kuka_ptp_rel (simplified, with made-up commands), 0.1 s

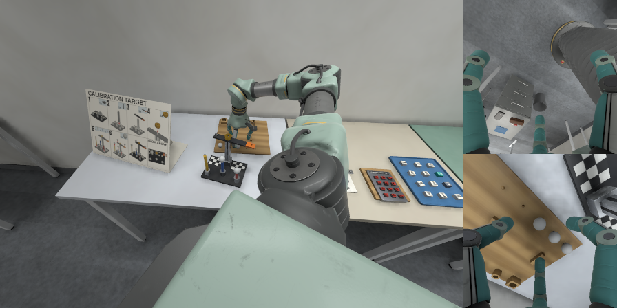R joints 62 86 -83 87 -114 81 116, 351 -605 77, 0 0 -100, 74 67 0, 83, tips 0 -50 147, 43 25 147, -43 25 146. L joints 123 56 -86 117 -111 138 -76, 360 273 430, 0 0 -100, 0 -100 0, 142, tips 0 82 147, 71 -41 147, -71 -41 147. Torso joints 414. Base. Head -59 48. Camera 65 -69 647, 34 -57 -75, -86 -52 0

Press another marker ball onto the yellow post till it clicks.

R: PTP_REL {A1 -0.07, A2 -0.05, A3 0.00, A4 -0.12, A5 0.06, A6 -0.10, A7 -0.03}
R: GRIP(83.2)
